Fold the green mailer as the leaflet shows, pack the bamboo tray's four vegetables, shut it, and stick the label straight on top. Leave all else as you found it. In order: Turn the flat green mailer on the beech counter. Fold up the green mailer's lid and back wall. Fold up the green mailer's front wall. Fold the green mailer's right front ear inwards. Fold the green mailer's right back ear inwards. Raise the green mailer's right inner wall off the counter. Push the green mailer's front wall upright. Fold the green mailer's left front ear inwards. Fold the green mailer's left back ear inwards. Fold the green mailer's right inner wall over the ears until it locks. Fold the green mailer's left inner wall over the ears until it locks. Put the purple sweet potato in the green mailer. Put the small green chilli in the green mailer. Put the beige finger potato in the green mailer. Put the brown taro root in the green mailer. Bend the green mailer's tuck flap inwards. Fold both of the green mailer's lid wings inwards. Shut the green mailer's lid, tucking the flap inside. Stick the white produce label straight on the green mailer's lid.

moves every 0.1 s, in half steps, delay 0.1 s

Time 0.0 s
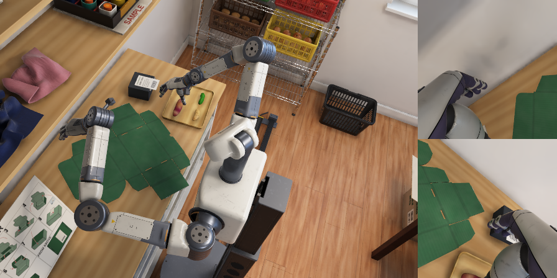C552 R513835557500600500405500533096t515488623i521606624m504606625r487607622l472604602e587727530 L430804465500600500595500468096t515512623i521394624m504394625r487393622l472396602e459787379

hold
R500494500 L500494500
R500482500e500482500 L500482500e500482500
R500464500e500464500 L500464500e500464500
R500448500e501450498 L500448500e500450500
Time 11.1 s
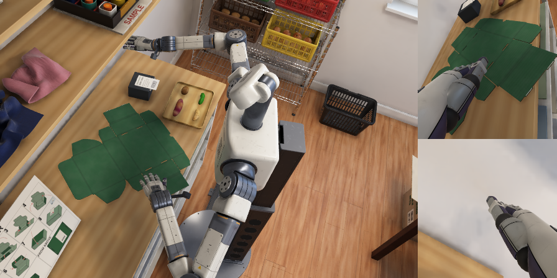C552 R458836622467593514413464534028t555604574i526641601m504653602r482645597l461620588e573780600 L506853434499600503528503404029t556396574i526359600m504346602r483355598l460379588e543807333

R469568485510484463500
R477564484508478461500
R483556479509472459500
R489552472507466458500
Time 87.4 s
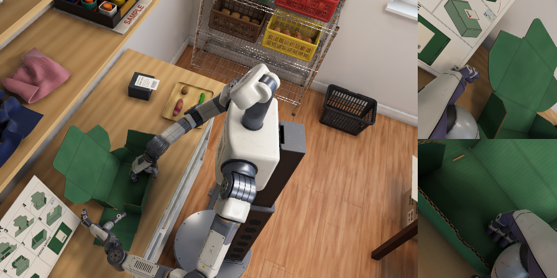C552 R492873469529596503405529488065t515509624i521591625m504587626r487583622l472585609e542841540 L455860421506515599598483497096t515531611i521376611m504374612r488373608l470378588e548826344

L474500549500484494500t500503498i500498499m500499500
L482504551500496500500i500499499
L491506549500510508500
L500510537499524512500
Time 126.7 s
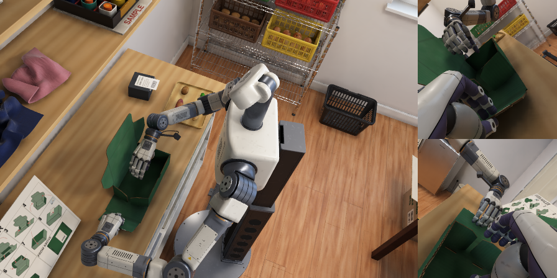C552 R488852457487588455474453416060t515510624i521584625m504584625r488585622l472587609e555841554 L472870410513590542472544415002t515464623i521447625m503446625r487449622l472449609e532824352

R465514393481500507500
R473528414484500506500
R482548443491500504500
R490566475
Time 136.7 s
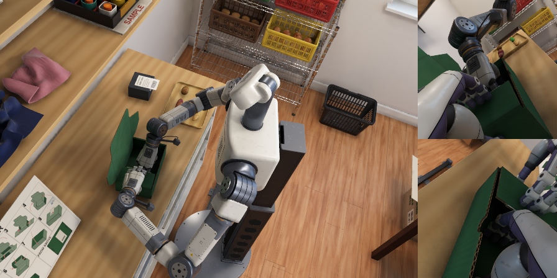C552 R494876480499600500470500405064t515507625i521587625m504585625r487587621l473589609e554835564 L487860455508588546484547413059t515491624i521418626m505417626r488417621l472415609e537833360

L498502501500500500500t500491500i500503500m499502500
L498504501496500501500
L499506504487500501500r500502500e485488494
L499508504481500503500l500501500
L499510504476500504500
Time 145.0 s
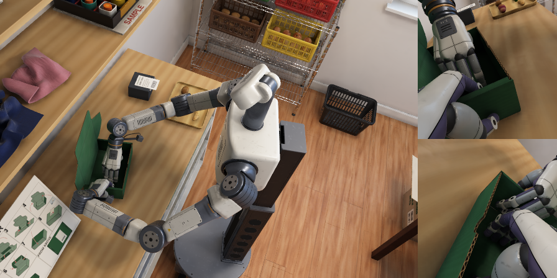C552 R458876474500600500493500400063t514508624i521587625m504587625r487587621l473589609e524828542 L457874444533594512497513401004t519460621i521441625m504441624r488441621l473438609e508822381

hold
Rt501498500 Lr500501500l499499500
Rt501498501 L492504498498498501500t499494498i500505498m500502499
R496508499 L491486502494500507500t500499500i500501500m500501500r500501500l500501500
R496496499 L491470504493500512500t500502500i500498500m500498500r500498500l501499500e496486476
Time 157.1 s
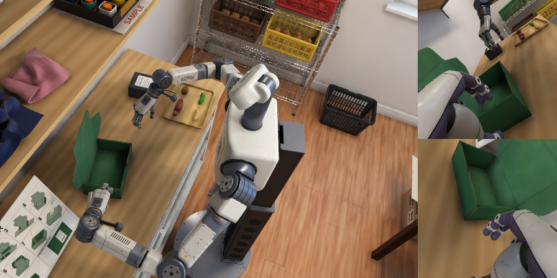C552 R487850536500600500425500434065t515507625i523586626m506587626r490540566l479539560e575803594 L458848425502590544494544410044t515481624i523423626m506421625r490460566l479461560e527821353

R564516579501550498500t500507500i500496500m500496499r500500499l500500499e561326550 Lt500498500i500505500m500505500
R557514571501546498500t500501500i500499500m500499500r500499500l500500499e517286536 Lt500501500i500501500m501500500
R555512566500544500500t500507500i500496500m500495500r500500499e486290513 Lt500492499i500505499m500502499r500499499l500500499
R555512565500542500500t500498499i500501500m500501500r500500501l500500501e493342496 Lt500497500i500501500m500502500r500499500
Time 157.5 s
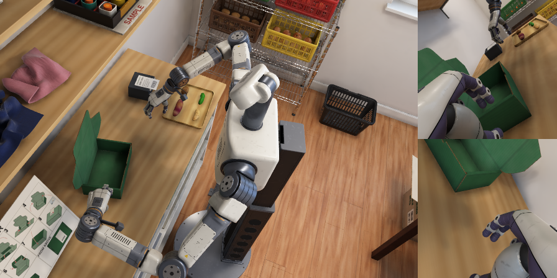C552 R498853551500600501408500461059t515510625i524584626m506585625r490540566l479539559e581766601 L458848425503590544494544410037t515479624i523428625m507426625r490460566l479461560e527822353

R560510570498544499500m500501500e514402487 Lt500492498i500505499m500505499r500500499
R564512577498550499500e534436488 Lt500502500i500499500m500501500r500500501
R568514585500554500500e547458488
R572516586500556500500e555472488
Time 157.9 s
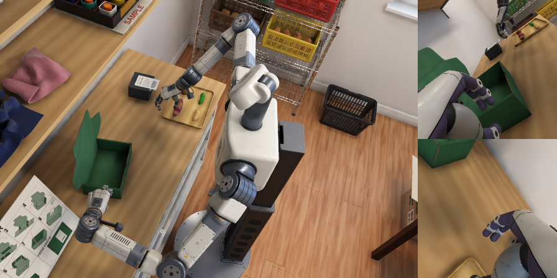C552 R510855565500600500400500491062t515508624i524585626m506585625r490540567l479539560e586751599 L458848425502590544494544410032t515476624i523430625m506430625r490460566l479461559e527821353

R572518588500556500500e553478487 Lm500499501
R569516583501554498500r500500499
R553514564501542498500
R530508535
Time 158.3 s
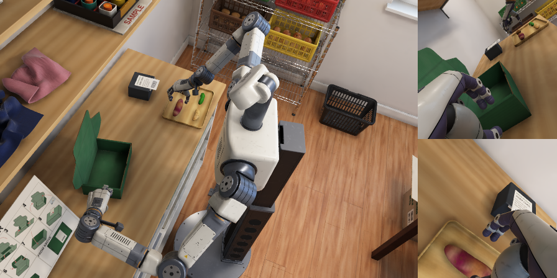C552 R523858581500600500403500526062t515508624i524585626m506585625r490540566l479539560e595747596 L458848425502590544494544410034t515478624i523429625m506428626r490460566l479461559e527822353

R510504511500508500500
hold
hold
hold
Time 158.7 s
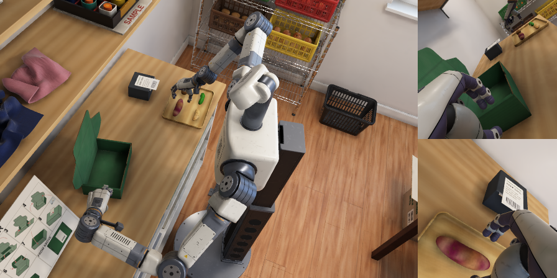C552 R524859583500600500404500529062t515508624i524585626m506585625r490540566l479539560e596747596 L458848425503590544494544410034t515478624i523429625m506428626r490460566l479461559e527822353

hold
hold
L501500498
hold
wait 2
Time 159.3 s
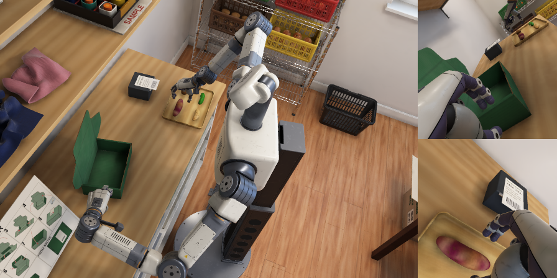C552 R524859583500600500404500529062t515508624i524585626m506585625r490540566l479539560e596747596 L458848424502590544494544410034t515478624i523429625m506428626r490460566l479461559e527821353

R490526497500494500500
R481550493500488500500
R481562493500488500500
R486556496500492500500 L498500501
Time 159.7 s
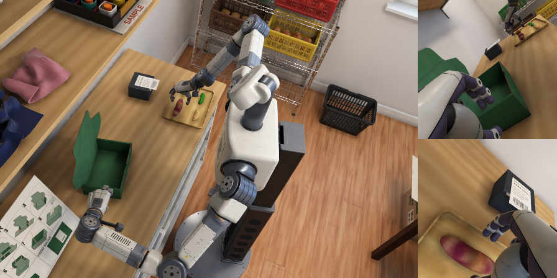C552 R521866582500600500403500524062t515508624i524585626m506585625r490540566l479539560e593754599 L458848424502590544494544410034t515478624i523429625m506428626r490460566l479461559e527821353

R494550498
R499542498
R501526498
hold
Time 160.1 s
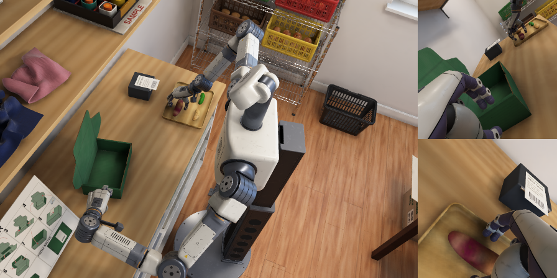C552 R521875581500600500403500522062t515508624i524585626m506585625r490540566l479539560e590761600 L458848424502590544494544410034t515478624i523429625m506428626r490460566l479461559e527821353

hold
R500500500
hold
Rt500506500i500495500m500495500
hold
Rm500495500
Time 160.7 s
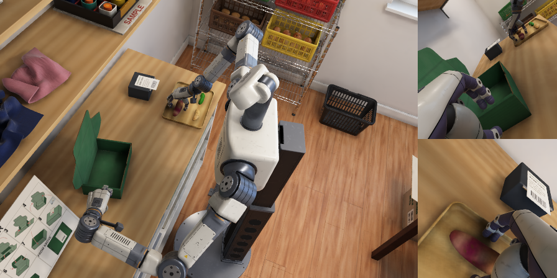C552 R521875581500600500403500523054t515512624i524581626m506582625r490540566l479539560e589761600 L458848424502590544494544410034t515478624i523429625m506428626r490460566l479461559e527821353

Rt500504500i500495500m500495500
Rt500504500i500495500m500495500
Rt500504501i500495500m500495500
Rt500504500i500495500m500495500
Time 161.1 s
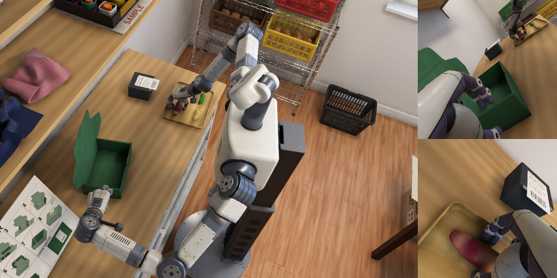C552 R521875581500600500403500523044t515517624i524576626m506576625r490540566l479539560e589761600 L458848424502590544494544410034t515478624i523429625m506428626r490460566l479461559e527821353

Rt500504500i500494500m500495500
Rt500504500i500494500m500495500
Rt500504500i500494500m500495500
Rt500504500i500494500m500495500
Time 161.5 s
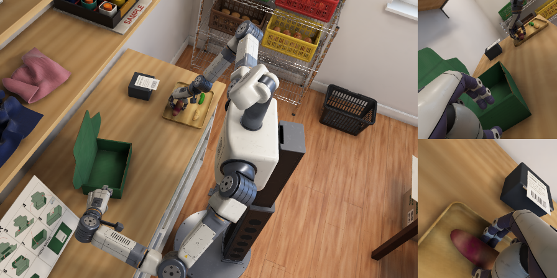C552 R521875581500600500403500523035t515520625i524570626m506570626r490540566l479539560e589761600 L458848424502590544494544410034t515478624i523429625m506428626r490460566l479461559e527821353

Rt500499500i500499500m500494500
Rt500505499i500497499m500498499l500500499
Rt501511498i499495498m500497498r500500498l500500498
Rt501518496i499493498m500496497r500500497l501500497
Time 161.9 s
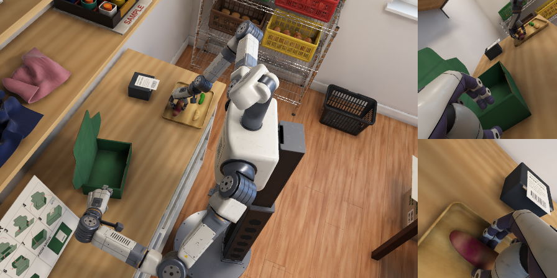C552 R521875581500600500403500523033t515520624i524568625m506568625r490540565l478539559e589761600 L458848424502590544494544410034t515478624i523429625m506428626r490460566l479461559e527821353

Rm500494498r500500497
Ri499492498r500500497l501501497
Rt501515497m500493498r500500497
Rr500500497l501501498
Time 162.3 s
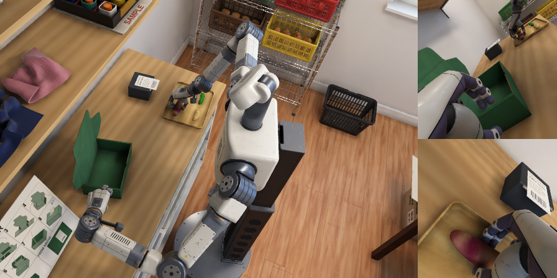C552 R521875581500600500403500523032t515522624i524568625m506569625r490540561l479540556e589761600 L458848424502590544494544410034t515478624i523429625m506428626r490460566l479461559e527821353

Rr500500497l500500498
Re513508499
Rr500501497l500500498
Re513508499
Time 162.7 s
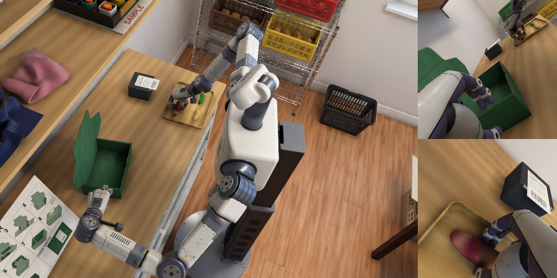C552 R521875581500600500403500523032t515522624i524568625m506569625r490540559l479540553e591762600 L458848424502590544494544410034t515478624i523429625m506428626r490460566l479461559e527821353

Re511508499
Rr499501499l500501499
R500488500e518504496
R500462500501498498500
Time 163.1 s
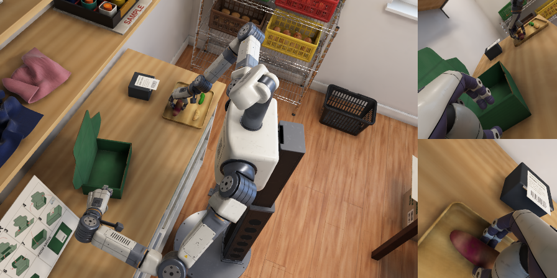C552 R521874581500600500403500523032t515522624i524568625m506569625r490541557l478541552e593763600 L458848424503590544494544410034t515478624i523429625m506428626r490460566l479461559e527822353

R498428499502492499500t502515497r500501499l500501499
R499398496505480497500
R488386476505466497500
R466400441505454497500
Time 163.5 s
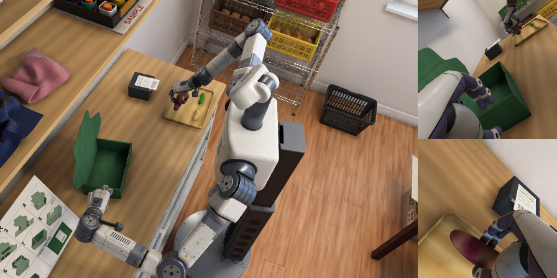C552 R520857580501600503401501511032t515522624i524568625m506568625r490542556l478542551e600751597 L458848425502590544494544410034t515478624i523429625m506428626r490460566l479461559e527821353

R443434404503448497500
R430470384501448498500
R424490376498450499500
R424498376498452501500
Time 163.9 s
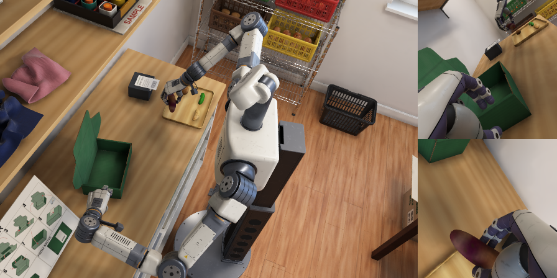C552 R508849559502600504403503477032t516522624i524568625m506568625r490542556l478542551e589753599 L458848424503590543494544410034t515478624i523429625m506428626r490460566l479461559e527821353

R426496374498452501500
R425496372498450501500
R425498372498450499500
R424498374498450499500e394672455
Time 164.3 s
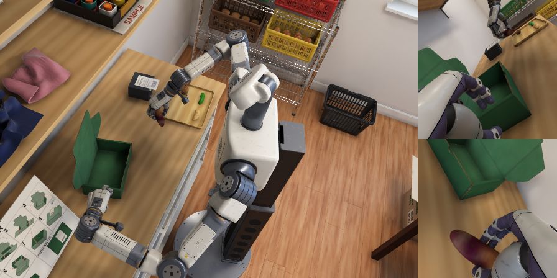C552 R494848535501600503415503447032t516522624i524568625m506568625r490542556l478542551e576786599 L458848424502590543494543410034t515478624i523429625m506428626r490460566l479461559e527821353

R425498372498452501500e378638438
R425498372498452501500
R425500370498452501500
R425498370498450499500
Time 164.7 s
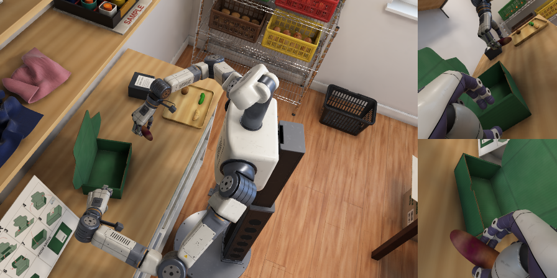C552 R480848510500600502437502422032t516522624i524568625m506568625r490542556l478542551e551810585 L458848424502590543494543410034t515478624i523429625m506428626r490460566l479461559e527822353

R425498372498452499500
R425498370498452501500
R427498373498452501500
R427498373498452501500
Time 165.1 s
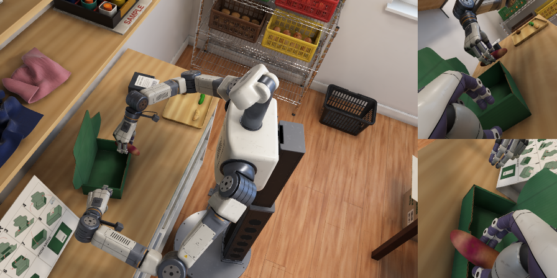C552 R465848485500600501466501406032t516522624i524568625m506568625r490542556l478542551e527816564 L458848424503590543494543410034t515478624i523429625m506428626r490460566l479461559e527822353

R429506379498454501500
R435528394498460501500
R447556419499470502500
R466584458500484500500
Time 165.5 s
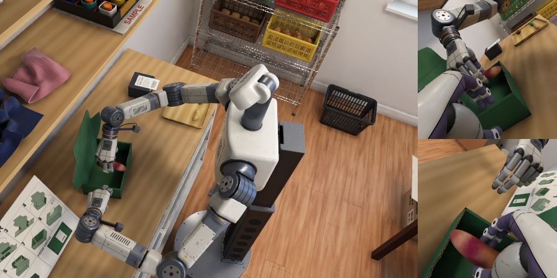C552 R453853463500600500493500400032t516522624i524568625m506568625r490542556l478542551e512815541 L458848424503590543494544410034t515478624i523429625m506428626r490460566l479461559e527822353

R480594488e500518461
R491588504e506516485
R495568505
R498556501
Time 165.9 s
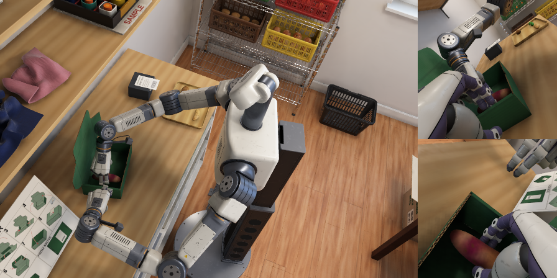C552 R450869462501600500495500400032t516522624i524568625m506568625r490542556l478542551e512817535 L458848425503590543494544410034t515478624i523429625m506428626r490460566l479461559e527822353

R500544500499500502500
R500524500
R501508502
hold
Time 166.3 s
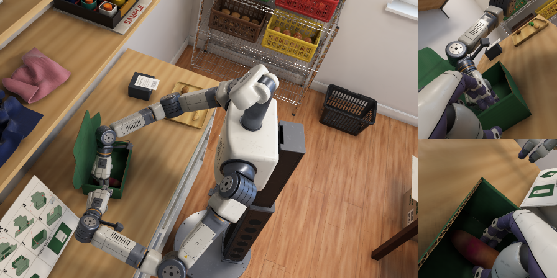C552 R450875462500600500496500400032t516522624i524568625m506568625r490542556l478542551e513819533 L458848424502590544494544410034t515478624i523429625m506428626r490460566l479461559e527822353

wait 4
R500498500
hold
hold
hold
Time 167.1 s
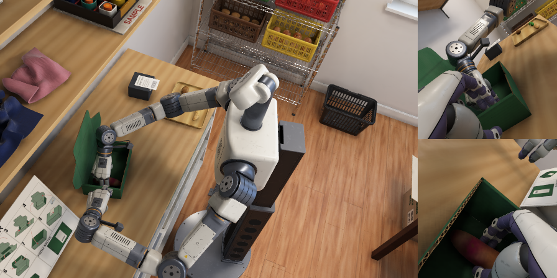C552 R450875462500600500495500400032t516522624i524568625m506568625r490542556l478542551e513819533 L458848424502590544494544410034t515478624i523429625m506428626r490460566l479461559e527822353

Rt501509499i500495499m500496499
R498498499t500502500i500499500m500499500
Rt500498500i500502500m500502500
R500494500t500497500i500504500m500504500
R504466501t500493500i500510500m500510500r500499501l500499501
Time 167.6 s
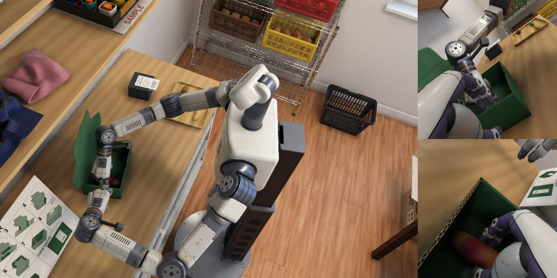C552 R450875462500600500495500400036t515519624i524570625m507571625r490542556l478542551e513819533 L458848424503590544494544410034t515478624i523429625m506428626r490460566l479461559e527822353

R506432502t500493500r500497503l500500503
R507400506t500497500r500499506l500499504
R510390515501502498500r500499505l501497504
R515406552501506498500l501498505
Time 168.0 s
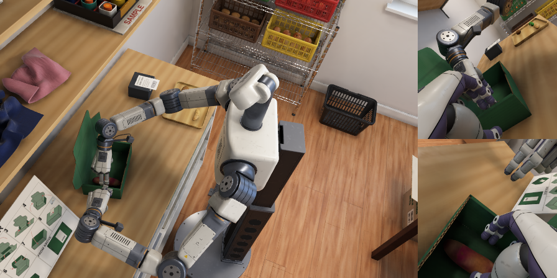C552 R451858463500600500495500400050t515514624i524579626m507579626r490540561l478540555e511815539 L458848424502590544494544410034t515478624i523429625m506428626r490460566l479461559e527822353

R522438587501508498500r500500502e525478585
R526464613500510500500r500500502
R528472617500510500500r500500502l500500502
R535480617501514498500r500500502
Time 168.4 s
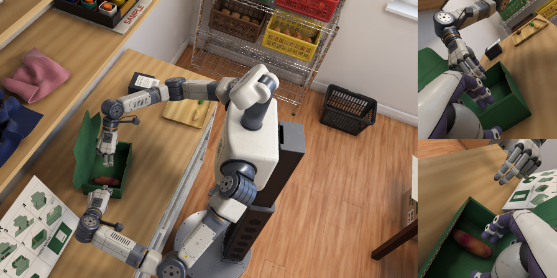C552 R455848482499600500489500401050t515514624i524579626m507579626r490540564l478539559e518812556 L458848425502590544494544410034t515478624i523429625m506428626r490460566l479461559e527821353

R544484613501520498500r500500502
R563496612501530498500
R581502615500538500500
R594510614500544500500
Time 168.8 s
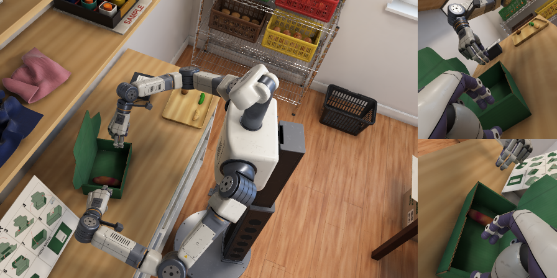C552 R467847504500600500471500404050t515514624i524579626m507579626r490540566l478539560e536810576 L458848424503590544494544410034t515478624i523429625m506428626r490460566l479461559e527821353

R600512614500546500500
R601514610501546498500
R601514610501548498500
R601514610500548500500
